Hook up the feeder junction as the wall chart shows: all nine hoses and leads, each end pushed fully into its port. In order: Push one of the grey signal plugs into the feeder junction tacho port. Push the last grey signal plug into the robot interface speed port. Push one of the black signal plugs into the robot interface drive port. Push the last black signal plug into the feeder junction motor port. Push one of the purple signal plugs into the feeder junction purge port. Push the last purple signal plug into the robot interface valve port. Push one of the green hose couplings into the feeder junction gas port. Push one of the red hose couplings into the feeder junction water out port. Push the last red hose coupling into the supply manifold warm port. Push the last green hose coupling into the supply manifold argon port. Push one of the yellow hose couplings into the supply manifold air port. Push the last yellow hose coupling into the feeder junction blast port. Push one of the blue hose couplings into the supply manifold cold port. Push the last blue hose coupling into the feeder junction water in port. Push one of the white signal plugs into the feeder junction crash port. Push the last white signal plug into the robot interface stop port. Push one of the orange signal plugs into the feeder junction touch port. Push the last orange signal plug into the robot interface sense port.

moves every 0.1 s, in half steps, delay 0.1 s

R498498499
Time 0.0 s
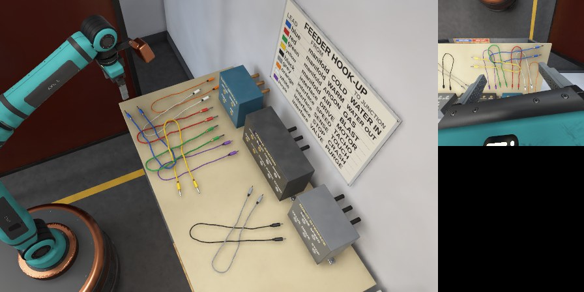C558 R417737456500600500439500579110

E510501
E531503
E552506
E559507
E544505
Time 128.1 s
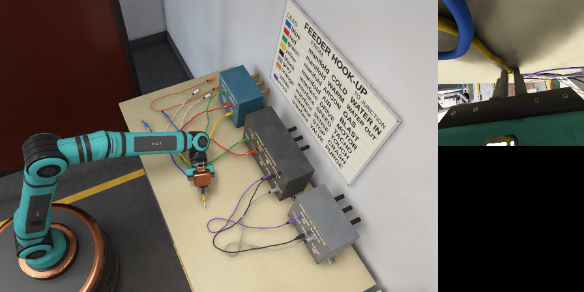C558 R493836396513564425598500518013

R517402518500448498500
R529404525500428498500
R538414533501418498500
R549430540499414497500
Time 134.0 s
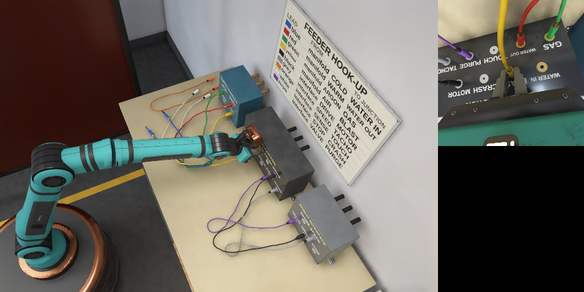C558 R547809438569565532458500591013

hold
R496496500500500500500
hold
hold
hold
R497496501
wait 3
R497496501500500500513
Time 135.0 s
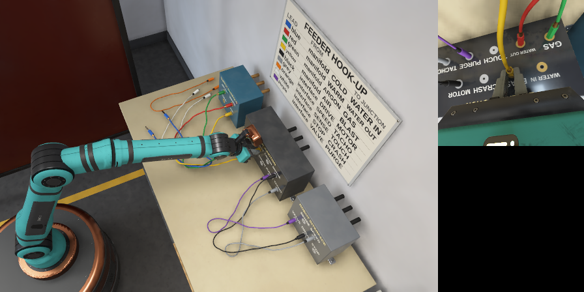C558 R547809438569564532458500591013

hold
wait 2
R496496498
R484480492
R466462488500498500500
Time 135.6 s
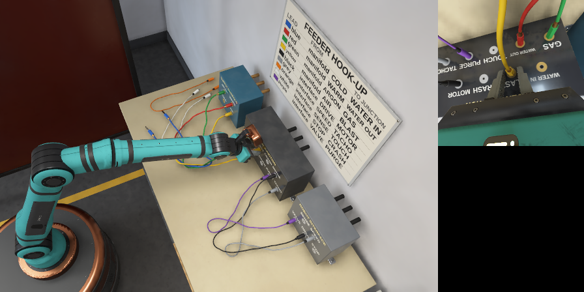C558 R547809438569564532458500591026

R430448498500488500500
R395446517500474500500
R375464542500454500500
R371484561500438500507
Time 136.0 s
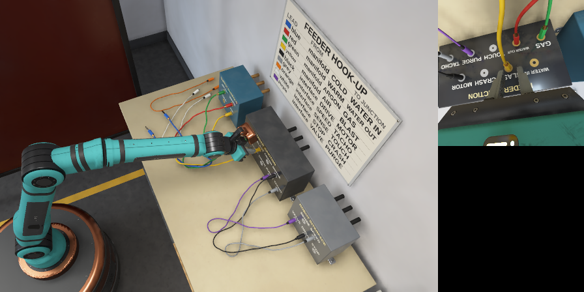C558 R539804437568564536453500589026

R376502570500426500500
R384510572500418500508
R388510569502416501500
R391512565501414501507
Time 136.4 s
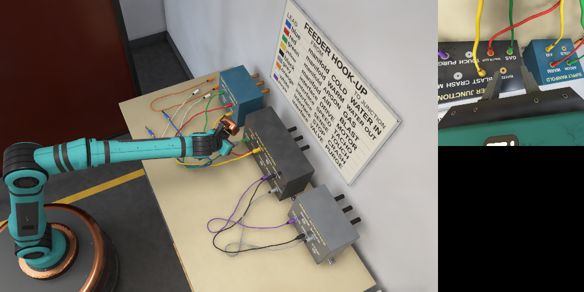C558 R520802447552565556426501567042

R393512560503414500500
R393512559503412501500
R394512556503412501500
R393512555501412502500
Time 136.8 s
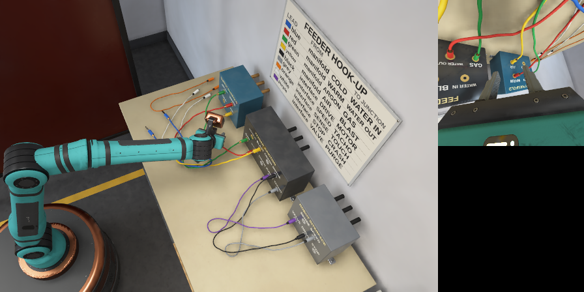C558 R504805456522565573404501529049

R390512554500414502500
R387512553500414502503
R381514556502416502500
R379516557502418502500
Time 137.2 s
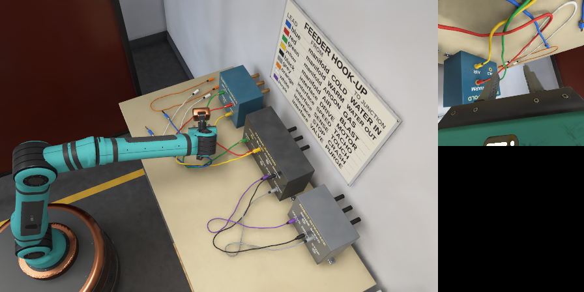C558 R487807465488565575401501483052

R385514553499430502500
R402512545499444502500
R431508532499464502500
R461504518
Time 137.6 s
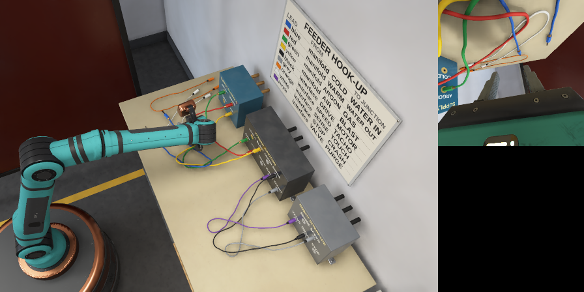C558 R470810473460565565415501447052

hold
R493498503500496500500
hold
hold
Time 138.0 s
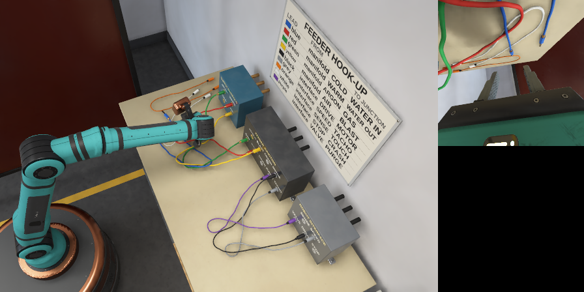C558 R466810475455564561420500440052

R484504515500500500495
R469512534498500499478
R450524560497502498500
R438532579495502496497
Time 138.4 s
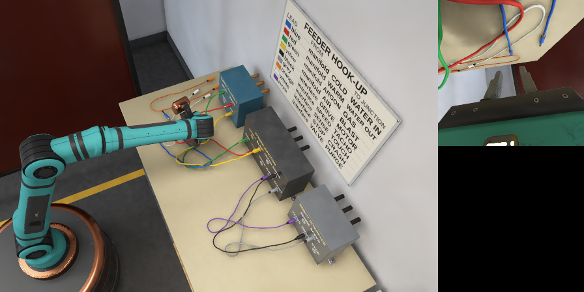C558 R464811477454565561420500440029

R430538590495504496500
R427544592495504496500
R434560583495504496500
R445574566495504496500
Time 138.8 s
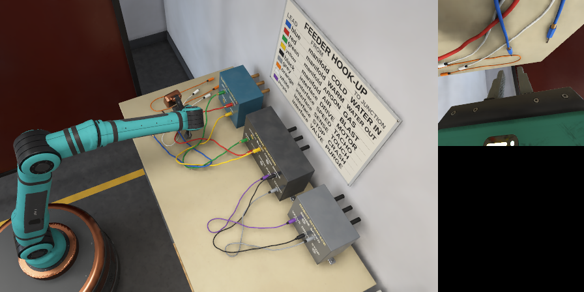C558 R455817490456567560419500441026

R464582543
R479580522
R493566507
R497550500
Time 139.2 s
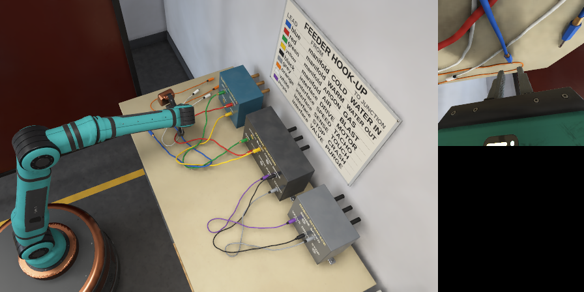C558 R448829499458569559418500442026

R498530499
hold
hold
hold
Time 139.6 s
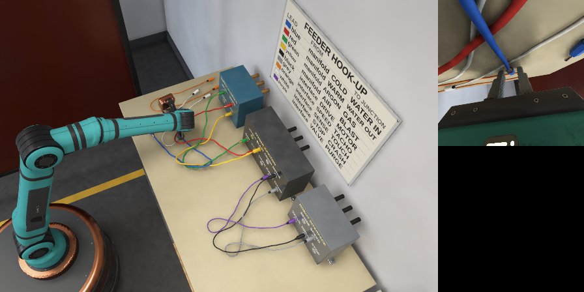C558 R448836499458569559418500443026

R498498499498500499474
hold
hold
hold
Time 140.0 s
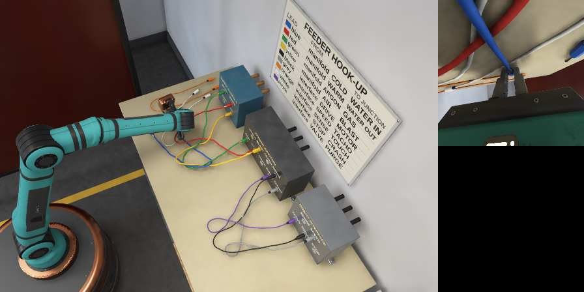C558 R448836499458569559418500443014

hold
hold
R503472492
R510446485500504500500
R524406490502524501500
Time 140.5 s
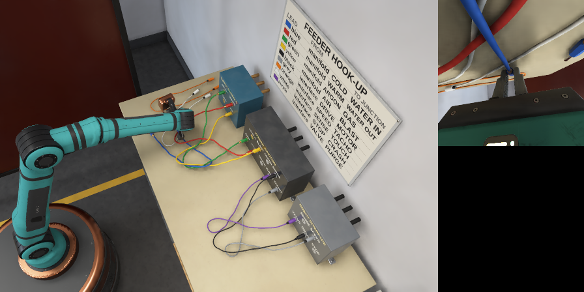C558 R448835498458569559418500443013

R539382500503546499500
R559382520504566501500
R577396535504578500500
R591420546504584500500
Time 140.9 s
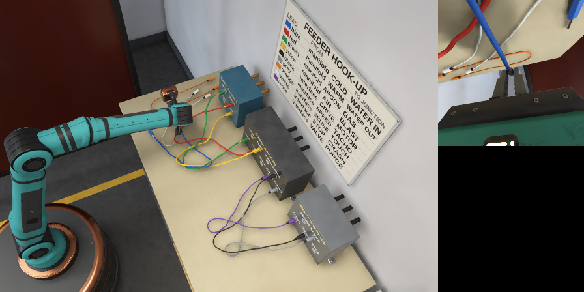C558 R454818499473569567407500463013

R597438550504586499500
R598450550506588499500
R600458548506588497500
R599460547506588496500
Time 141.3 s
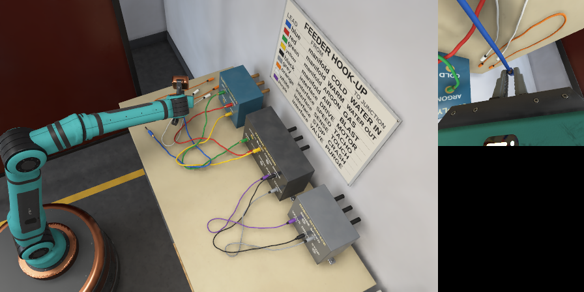C558 R469809506505567574400499507013

R597462544503586496500
R590468539505580497500
R584474535505574496500
R573488528504568495500
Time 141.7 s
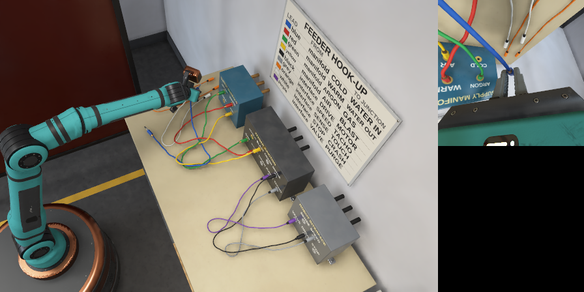C558 R484804513537566565413499550013

R558512520503560493500
R543536513504556495500
R532556506502552496500
R530576498501550496500
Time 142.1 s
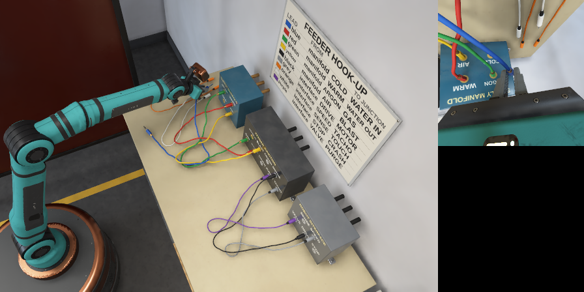C558 R494806516557564551434499575013

R531596487501548496500
R536600477501542496500
R538582465
R533552461
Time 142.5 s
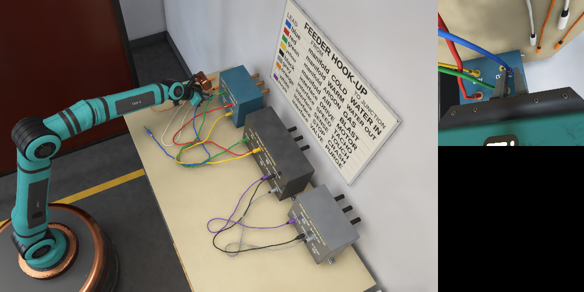C558 R499820514569563536454500589013

R521526470500506500500
R510510483
hold
hold
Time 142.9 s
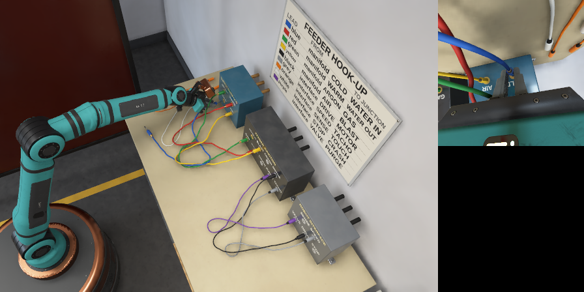C558 R502826510570563533458500591013

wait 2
R503496499
R506496501501500498500
R510496502
R511496505
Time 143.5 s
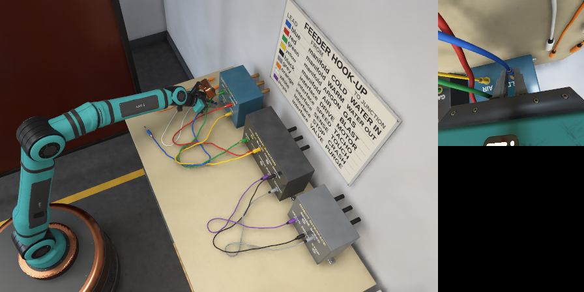C558 R503826510570563533458500591013

R513496506
R513496506
R513496506
R513498506
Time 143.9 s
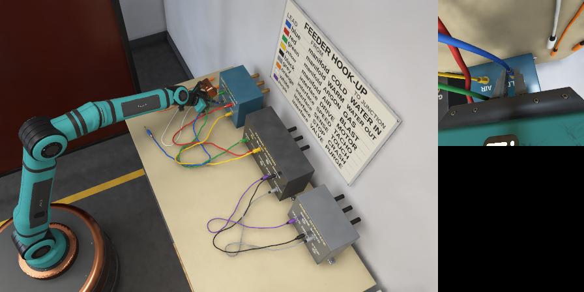C558 R505825511571562533458500591013

R513498506
R513498506
R513498506
R515498507
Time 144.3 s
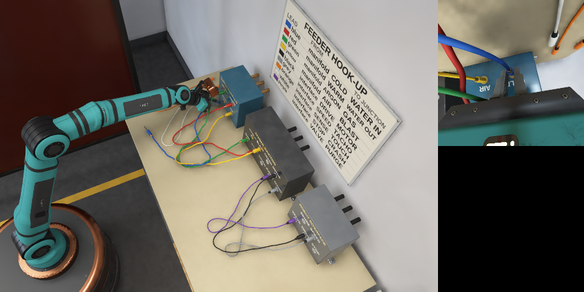C558 R507825511571562533458500591013

R516498508
R515498507
R515498507
R516498508
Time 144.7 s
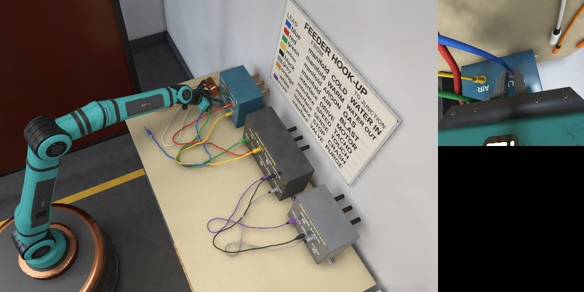C558 R508825512571562533458500591013

R518498508
R522498510
R522498510
R518498508
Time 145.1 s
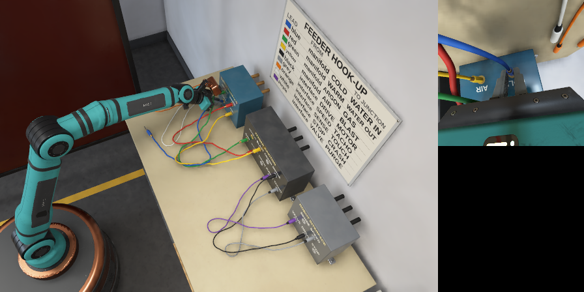C558 R510825513571563533458500591013

R515498507
hold
R509498504
R504498502
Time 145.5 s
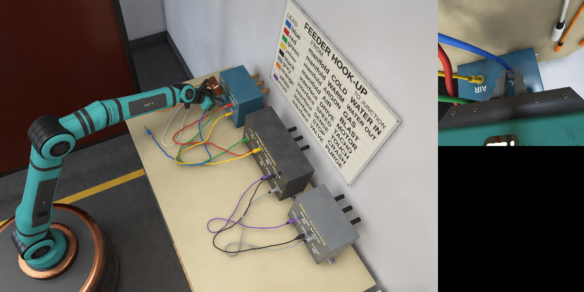C558 R511825514571563533458500591013

R500498500
R496498498
hold
hold
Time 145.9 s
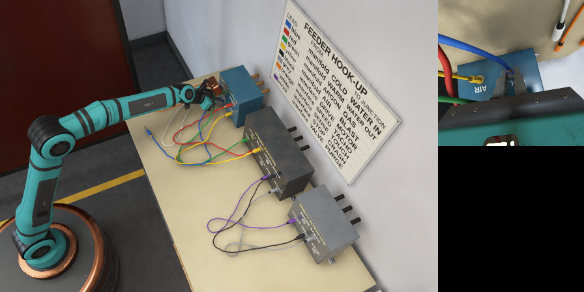C558 R511825514571562533458500591013

hold
hold
hold
R497496497
R495496496
hold
hold
R498496499500500500500
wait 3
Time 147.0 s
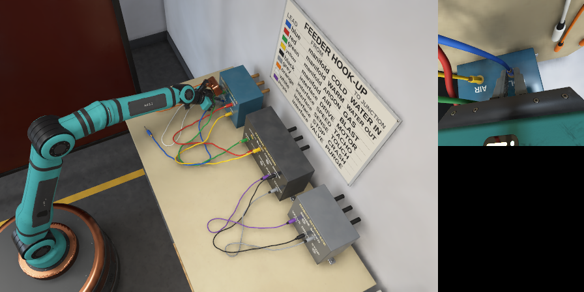C558 R511826514571562533458500591013

R498496499500500500513
hold
hold
hold
R499498497
